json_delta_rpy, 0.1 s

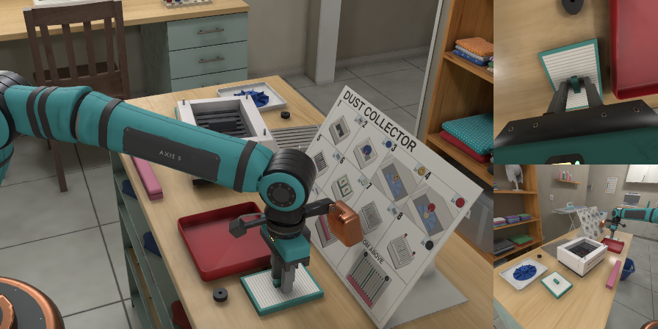R 457 -742 27, 0 0 -100, 39 92 0, 32. Camera -144 -1240 775, 60 59 -54, 70 -71 1

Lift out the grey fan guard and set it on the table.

{"arm": {"position": {"x": -0.5, "y": 0.4, "z": 7.0}}}
